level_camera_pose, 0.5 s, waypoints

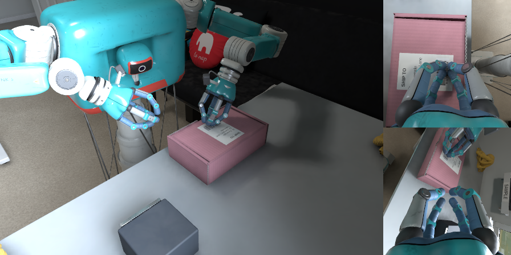R -106 401 597, 76 63 19, 42 -24 -88, 16, tips 0 -15 123, 15 0 123, 0 14 123, -14 0 123. L 37 487 700, -41 82 -40, -91 -41 11, 8, tips 0 10 123, 11 0 123, 0 -11 123, -10 0 123. Camera 575, -1 59 81, 100 2 0
R474600399576563519542476412016t500500500i500500500m500500500r500500500 L509622425459582460409459511008t500500500i500500500m500500500r500500500

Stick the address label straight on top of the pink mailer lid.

R473600398575563520543476413015t500501499 L517623418459582460409459511016t500501500i500500501m500492503r499500501
